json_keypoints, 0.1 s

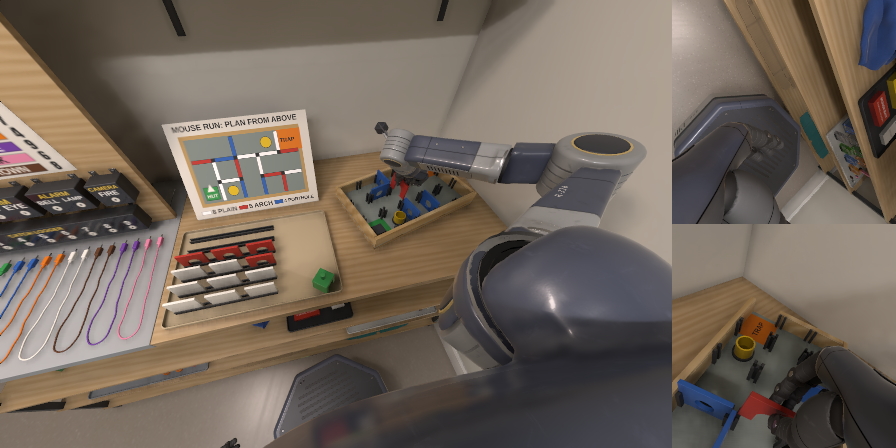R 510 -457 974, 26 0 -97, 2 -100 0, 4, tips 15 37 124, 24 55 126, 7 56 126, -10 40 64, -22 39 58. L 98 250 686, 6 -99 -14, -40 -15 90, 96, tips 15 12 123, 21 -106 124, 4 -106 125, -13 -107 122, -28 -104 102. Base. Head -25 52. Camera 100 -32 1465, 55 -26 -79, -42 -91 0
{"right": {"points": [478.8, -456.8, 1089.7, 509.8, -444.8, 973.8, 510.3, -468.4, 973.9], "thumb": [15.3, 36.7, 124.4], "index": [23.6, 55.0, 125.7], "middle": [6.5, 55.6, 125.6], "ring": [-9.6, 40.3, 63.8], "little": [-21.6, 39.4, 58.1]}, "left": {"points": [90.6, 369.0, 702.8, 75.2, 241.5, 738.4, 121.6, 259.3, 633.6], "thumb": [15.0, 12.0, 123.1], "index": [21.1, -105.7, 124.2], "middle": [4.0, -106.2, 125.3], "ring": [-12.6, -106.9, 121.5], "little": [-28.2, -104.4, 102.2]}, "base": [0.0, 0.0, 0.000], "head": [-0.435, 0.913]}

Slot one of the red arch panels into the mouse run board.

{"right": {"points": [477.6, -457.3, 1087.3, 510.3, -446.7, 971.9, 510.8, -466.7, 971.9], "thumb": [15.4, 38.6, 123.8], "index": [23.6, 53.8, 125.1], "middle": [6.3, 54.7, 124.9], "ring": [-9.7, 40.4, 63.6], "little": [-21.3, 39.4, 58.9]}, "left": {"points": [90.6, 369.1, 702.6, 75.1, 241.6, 738.4, 121.6, 259.3, 633.6]}, "base": [-0.1, 0.1, 0.000]}
